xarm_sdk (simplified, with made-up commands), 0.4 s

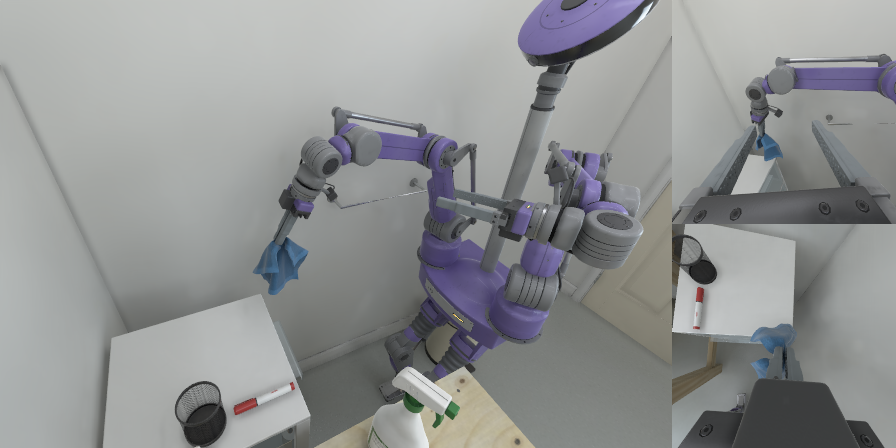R 599 -131 253, 38 -14 -91, -4 -99 14, 4. L 326 118 450, 40 -91 -11, -91 -38 -16, 80. Camera 789 479 733, -41 -72 -56, -89 45 7
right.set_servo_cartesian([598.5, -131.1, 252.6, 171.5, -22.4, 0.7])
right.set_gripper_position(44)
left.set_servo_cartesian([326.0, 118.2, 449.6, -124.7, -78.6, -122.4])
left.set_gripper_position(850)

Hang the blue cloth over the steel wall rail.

right.set_servo_cartesian([515.1, -173.6, 290.3, 167.2, -19.0, 1.9])
right.set_gripper_position(0)
left.set_servo_cartesian([326.0, 118.2, 449.6, -124.8, -78.6, -122.2])
